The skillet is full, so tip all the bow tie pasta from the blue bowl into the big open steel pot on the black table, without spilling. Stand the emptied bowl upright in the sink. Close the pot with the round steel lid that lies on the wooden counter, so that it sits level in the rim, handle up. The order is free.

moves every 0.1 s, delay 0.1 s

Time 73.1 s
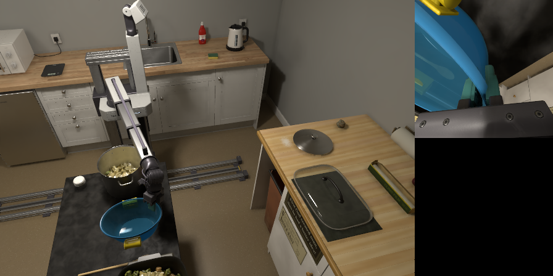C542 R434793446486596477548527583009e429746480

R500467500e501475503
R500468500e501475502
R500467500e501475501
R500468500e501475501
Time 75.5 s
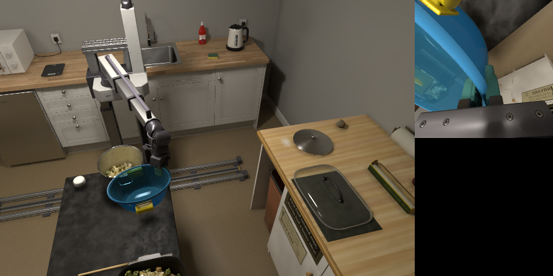C542 R445754470490596474536528589009e437707504

R519499559499490501500
R518499559499490501500
R517499560500490501500
R515499560500490500500
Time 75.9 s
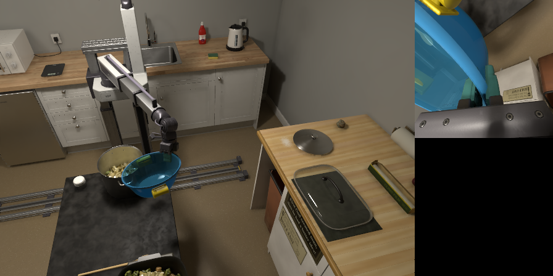C542 R452754493493596472524529593009e441707526

R514500560500490500500
R512500561499490500500
R511500561499490501500
R510499561499490501500
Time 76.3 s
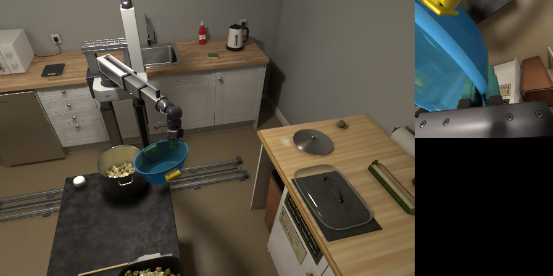C542 R458754516497596472511528595009e442707548

R510499561500490501500
R509499561500490500500
R508500562500490500500
R507500561499490500500
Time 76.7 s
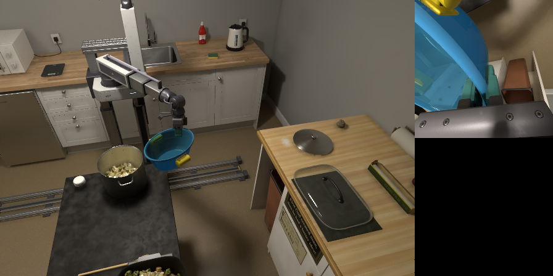C542 R461753540500596471498529596009e442707570

R507500561499490501500
R506499561499490500500
R506499562500490500500
R506500562500490500500
